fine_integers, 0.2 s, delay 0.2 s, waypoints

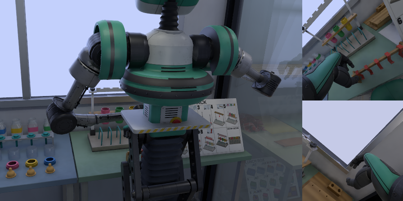R 509 -335 357, 40 7 -91, 90 16 41, 38, tips 15 20 124, 24 73 126, 7 73 125, -9 40 66, -21 39 60. L 251 18 99, 0 -1 -100, -100 -2 0, 18, tips 15 -23 125, 15 -69 126, 6 -43 74, -10 -40 66, -22 -39 59. Base. Camera -944 391 724, 89 -33 -31, -32 -94 6
50948,-33506,35677,18208,21767,4627,3812,1455,2022,12411,2363,7327,12586,666,7340,12536,-948,3996,6592,-2104,3930,5954,25110,1844,9943,22354,-22013,163,1807,1538,-2336,12453,1544,-6950,12562,629,-4337,7415,-962,-4021,6572,-2157,-3893,5947,0,0,0

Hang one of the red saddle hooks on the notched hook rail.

50953,-33458,35612,18255,21764,4600,3880,1467,2017,12408,2361,7322,12588,663,7402,12541,-952,3989,6594,-2155,3926,5860,25137,1832,9263,22301,-22033,173,1769,1549,-2308,12458,1532,-6979,12565,590,-4346,7338,-965,-4039,6551,-2101,-3899,5924,1,41,-1
